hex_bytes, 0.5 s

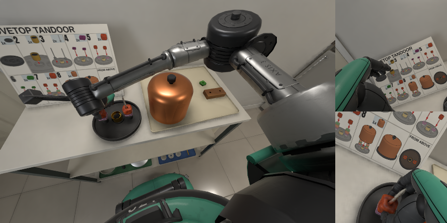R -242 370 249, -23 97 -5, -20 0 98, 17, tips 14 24 124, 15 67 125, 6 45 62, -10 43 56, -22 42 51. L -366 78 131, 12 91 40, 32 35 -88, 96, tips 15 12 123, 21 -106 124, 4 -106 125, -13 -107 122, -28 -104 102. Base. Camera 443, 5 81 58, 100 -6 0

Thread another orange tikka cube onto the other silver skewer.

80A8027F2800800800CE47ED75E8227F589381B800800800800800800800800800800800800800800800000800800800800800800800800800800800800800800800800800800
